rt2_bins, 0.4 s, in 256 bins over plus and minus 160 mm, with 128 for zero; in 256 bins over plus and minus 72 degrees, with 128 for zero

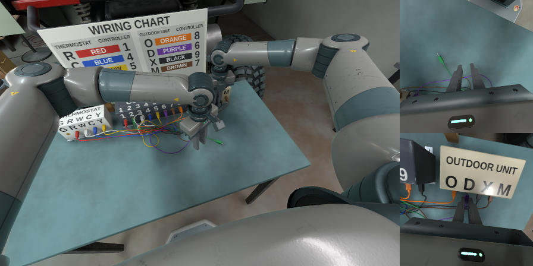R 659 -285 47, 3 0 -100, 0 -100 0, 11. L 444 -130 89, 0 1 -100, -48 88 1, 25. Base. Camera 125 -26 635, 55 -18 -82, -32 -95 0

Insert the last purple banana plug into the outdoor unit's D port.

0 128 128 128 128 128 128 255 126 108 125 129 128 144 206 128 128 128
